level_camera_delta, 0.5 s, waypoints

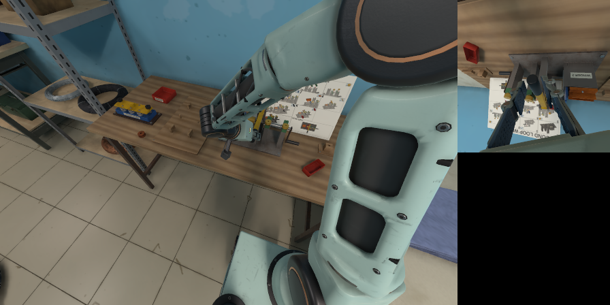R 91 492 446, 46 74 50, -89 33 32, 35. Base. Camera 641, 0 80 60, 100 0 0

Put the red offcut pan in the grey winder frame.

R531466478507529523489 B500500500
